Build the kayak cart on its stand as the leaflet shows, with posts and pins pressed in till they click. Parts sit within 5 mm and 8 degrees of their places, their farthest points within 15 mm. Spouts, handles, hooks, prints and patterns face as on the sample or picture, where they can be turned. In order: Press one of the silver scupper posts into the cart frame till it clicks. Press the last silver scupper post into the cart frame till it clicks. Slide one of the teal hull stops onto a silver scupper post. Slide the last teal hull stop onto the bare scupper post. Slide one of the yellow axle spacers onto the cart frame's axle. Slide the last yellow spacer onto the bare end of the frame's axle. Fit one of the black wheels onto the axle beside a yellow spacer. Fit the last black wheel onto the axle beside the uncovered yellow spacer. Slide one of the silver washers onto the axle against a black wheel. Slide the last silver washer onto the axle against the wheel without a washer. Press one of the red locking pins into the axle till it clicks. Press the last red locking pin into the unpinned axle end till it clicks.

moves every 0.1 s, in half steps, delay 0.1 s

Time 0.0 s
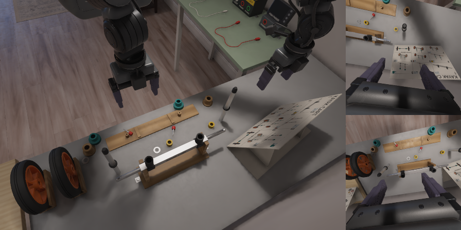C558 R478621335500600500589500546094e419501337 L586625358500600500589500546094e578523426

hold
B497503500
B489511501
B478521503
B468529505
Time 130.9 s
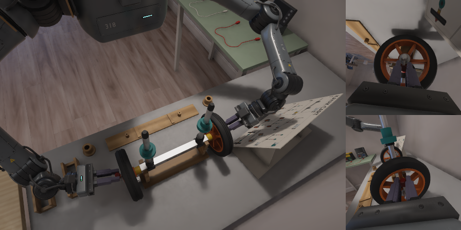C558 R460684297596518523523500403016e359610325 L561690349427565476531500405017e594616434

hold
hold
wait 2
R497506501
R497508501
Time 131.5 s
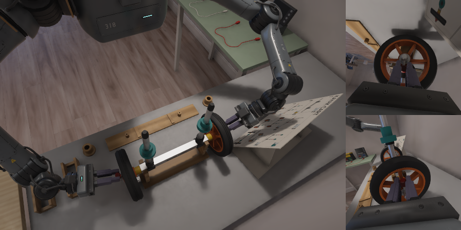C558 R460684297596517523523500403016e359611325 L561690349427565476531500405017e594616434

R497508501499498502500
hold
R497506501500500500500
hold
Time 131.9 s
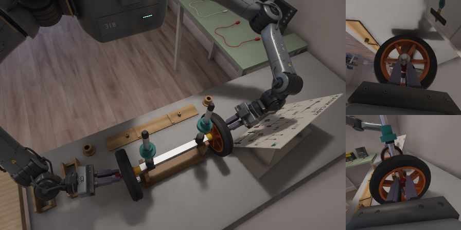C558 R460685297595517524524500403016e360611325 L561690349427565476531500405017e594616434

R497506503500500500500
hold
R497506503502500501500
hold
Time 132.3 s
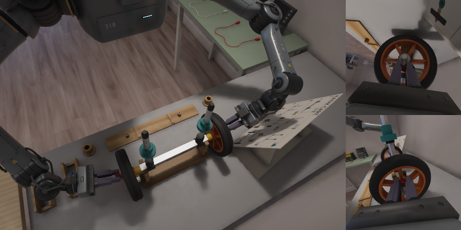C558 R459685297596517524524500403016e360612325 L561690349427565476531500405017e594616434

R497508503500500500500
hold
R499500502 L497502501500500500500
hold
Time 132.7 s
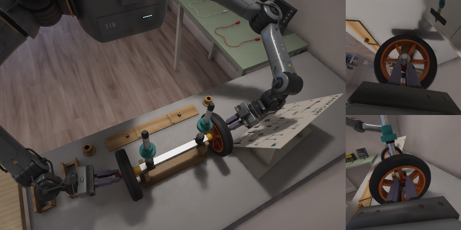C558 R459686297596516524524500403016e360612325 L561690349427565476531500405017e594616434

hold
hold
hold
R497506503501500503500
R497512503501502504500
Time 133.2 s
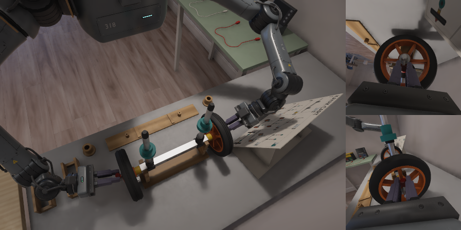C558 R459686297596517524524500403016e360612325 L561690349428565476531500405017e594616434

R494520506502502507500
R493526508
R493524508502500507500
R493520508
